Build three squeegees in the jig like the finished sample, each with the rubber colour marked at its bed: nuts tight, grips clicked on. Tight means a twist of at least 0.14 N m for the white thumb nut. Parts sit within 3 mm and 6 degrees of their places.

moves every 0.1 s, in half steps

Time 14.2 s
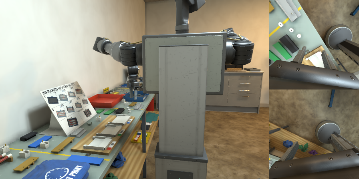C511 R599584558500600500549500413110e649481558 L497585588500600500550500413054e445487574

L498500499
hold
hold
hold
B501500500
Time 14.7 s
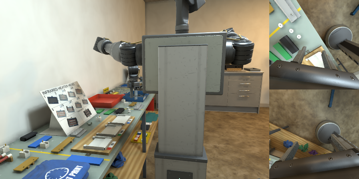C511 R599584558500600500549500413110e650481557 L497585588500600500550500413054e445487574

B504500500
B510500500
B516500500
B521500500
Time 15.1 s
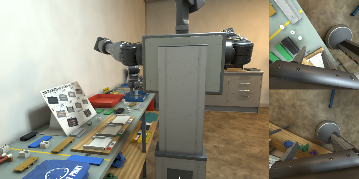C511 R600584561500600500549500413110e651481561 L498584591500600500550500413054e446487578

B526500499
B532500499
B536500499
B541500500
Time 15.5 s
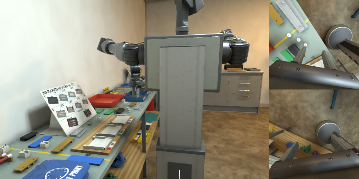C511 R603584574500600500549500413110e654481574 L501585605500600500549500413054e449487591

B546500500
B550500499
B554500499
B559500499
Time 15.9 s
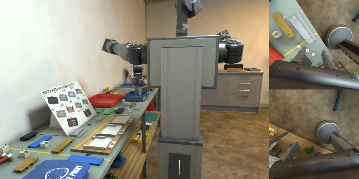C511 R608584595500600500549500413110e658481595 L506585626500600500549500413054e454487613

B562500499
B565500499
B567500499
B569500499
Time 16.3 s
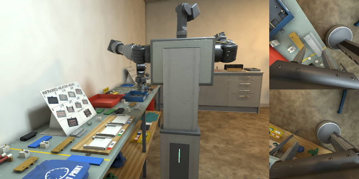C511 R614584623500600500548500413110e665481622 L512585653500600500549500413054e460487640

B571500499
B572500498
B573500498
B573500499
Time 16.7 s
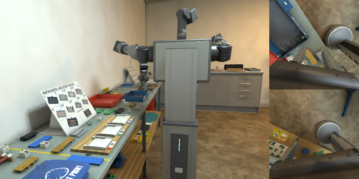C511 R621584653500600500548500412110e672481652 L519585684500600500549500413054e467487671

B574500499
B575500499
B575500499
B573500499
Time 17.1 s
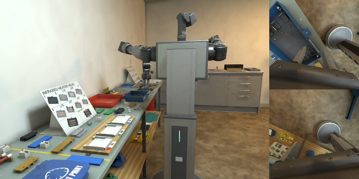C511 R629584685500600500548500412110e679481683 L527585716500600500548500413054e475487703

B571500498
B568500498
B568500499
B564500499
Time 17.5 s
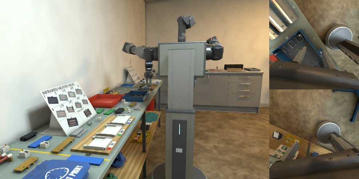C511 R636584714500600500548500412110e686481713 L534585746500600500548500412054e482487733

B561500499
B558500499
B554500499
B551500499
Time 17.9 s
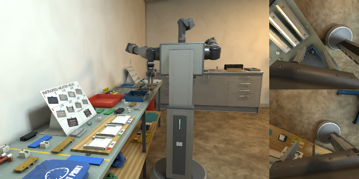C511 R642585739500600500547500412110e692481737 L540585771500600499548500412054e488487758

B546500499
B541500499
B536500499
B532500500
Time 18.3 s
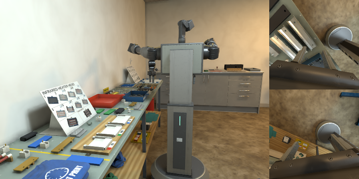C511 R646585757500600500547500412110e697481755 L545585789500600499548500412054e493487776

B527500500
B521500500
B515500500
B510500500
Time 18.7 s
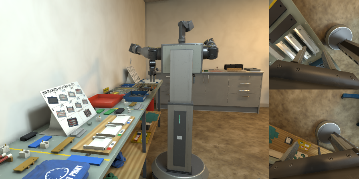C511 R649585766500600500547500412110e699481764 L547585799500600499548500412054e495487786

hold
hold
hold
hold
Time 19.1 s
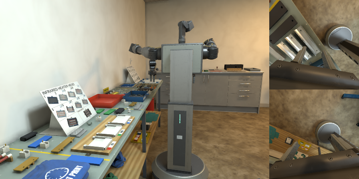C511 R649584767500600500547500412110e699481765 L547585799500600500548500412054e495487787

hold
hold
L473504514500490500500
L444508529500480500500
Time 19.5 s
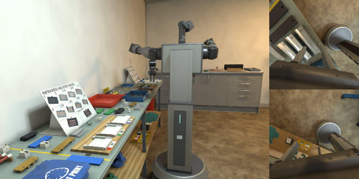C511 R649585767500600500547500412110e699481765 L546585800500600500549500413054e494488786

L414514546500468500500
L396518557500462500500
L385520565500458500500e451518464
L386520563502458501500e458522467
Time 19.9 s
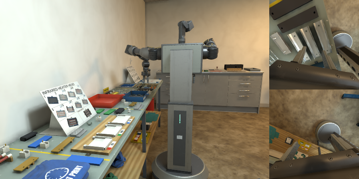C511 R649584767500600500547500412110e699481765 L526588811500600499570499428054e483491779

L386518563502456501500e466528473
L384520563502456501500
L385518565502456501500
L390524561502458501500
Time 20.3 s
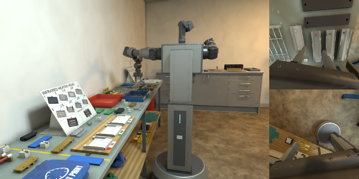C511 R649584767500600500547500412110e699481765 L502592825501600500588499453054e479497775

L412540551501462503500
L441556536501466503500
L471556519502476501500e514542513
L490546506502486501500e506538505
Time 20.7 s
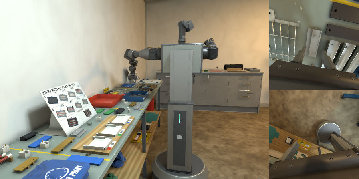C511 R649585767500600500547500412110e699481765 L488602832500600499597499476054e482504778

L502526501502494501500
hold
hold
hold
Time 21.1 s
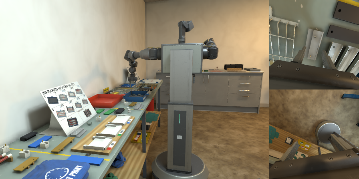C511 R649584767500600500547500412110e699481765 L488605832500600500598500478054e482507779

hold
hold
L501526498
L504550497
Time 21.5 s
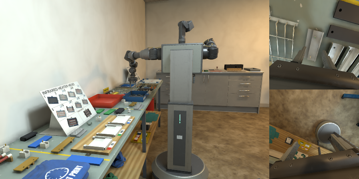C511 R649584767500600500547500412110e699481765 L489609832500600500598500478054e482507779

L504554497
L502540501
L500522500500500500500
L501510498
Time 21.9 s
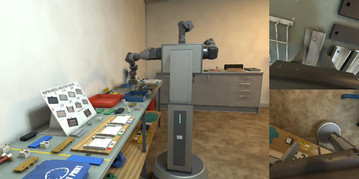C511 R649585767500600500547500412110e699481765 L489616832500600500598500478054e485513780

L501502498
hold
L500498500500500500475
hold
L500500500
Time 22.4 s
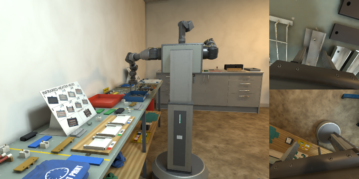C511 R649585767500600500547500412110e699481765 L489616832500600500598500478048e485513780

hold
hold
hold
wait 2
L500468500500498500500
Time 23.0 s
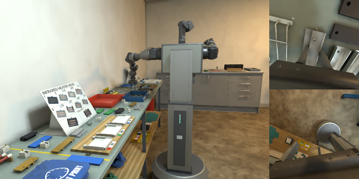C511 R649585767500600500547500412110e699481765 L489616832500600500598500478038e485513780

L501434498500494500500
L503400495500486500500
L508390484500478500500
L517414464500460500500
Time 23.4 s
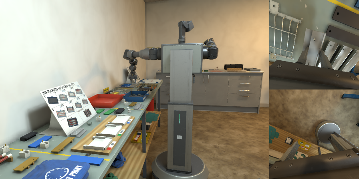C511 R649584767500600500547500412110e699481765 L490596830500600501600500491038e479504776

L524448445498440499500
L526472435498430499500e463488456
L527480433498428499500
L528484431498430499500
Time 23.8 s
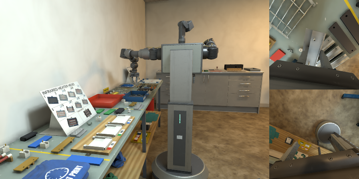C511 R649584767500600500547500412110e699481765 L495591817500600500592500539038e471501767

L531484430498430499500
L531484430500428500500
L530482432500428500500
L528484431498428499500
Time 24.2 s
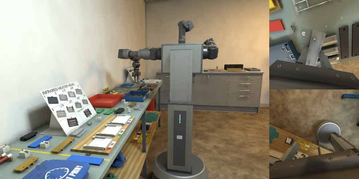C511 R649584767500600500547500412110e699481765 L501587803500600501562499579038e465502759

L527484433498430499500
L526486439498438499500
L522488449498448499500
L517490464498462499500
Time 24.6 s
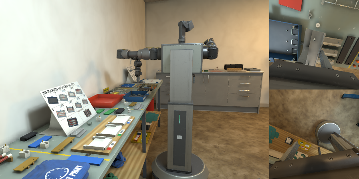C511 R649584767500600500547500412110e699481765 L506585791500600501524499597038e462502754

L509494476498474499500
hold
L502498496500496500500
hold
hold
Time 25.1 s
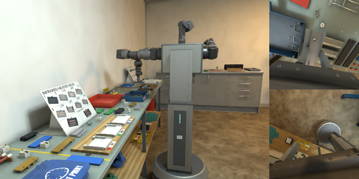C511 R649584767500600500547500412110e699481765 L506584789500600500516500599038e461502753

hold
hold
B498500500
B490500500
B479500500
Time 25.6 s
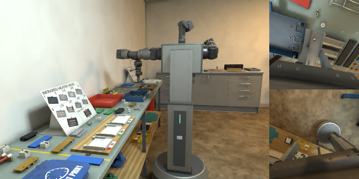C511 R648585765500600499547499412110e699481763 L506585788500600500516500599038e461502751

B469500500
B459500500
L500496491 B451500500
B443500500
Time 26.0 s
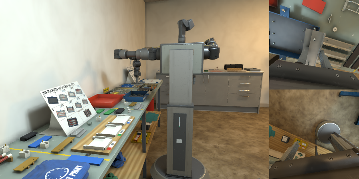C511 R644585746500600500547500412110e695481747 L502584769500600500516500599038e457502735

B438500500
B435500500
B434500500
B433500500
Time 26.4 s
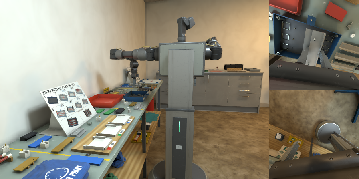C511 R637584718500600500547500412110e689481720 L495584741500600500516500599038e451502708

B435500500
B440500500
B447500500
B452500500
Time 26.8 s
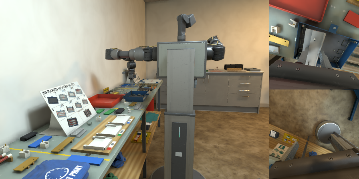C511 R631584693500600500547500412110e682481695 L489584716500600500516499599038e444502682

B461500500
B471500500
B482500500
hold
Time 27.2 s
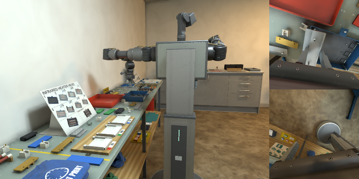C511 R629584682500600500547500412110e679481682 L486584705500600501516499599038e441502669

B499500504
B501500511
B500500520
L496498494 B500500529
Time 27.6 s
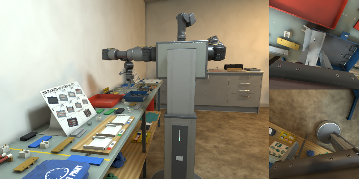C511 R625585685500600500551500414110e677481684 L482585702500600500512500599038e439502665

B500500537
R496498498 B500500544
B500500551
L500498500 B500500557
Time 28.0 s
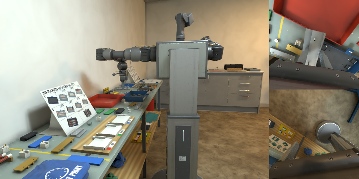C511 R611585690500600500562500422110e664481695 L467585686500600500498500600038e431502645

R500500500 B500500563
B500500568
B500500572
B500500575
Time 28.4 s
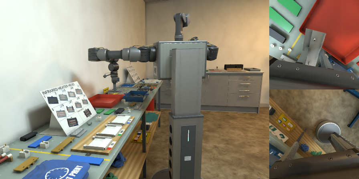C511 R590584693500600500577500436110e641481709 L450584659500600500477500597038e423502613

B500500579
R500500500 B500500581
L501498498 B500500583
B500500584
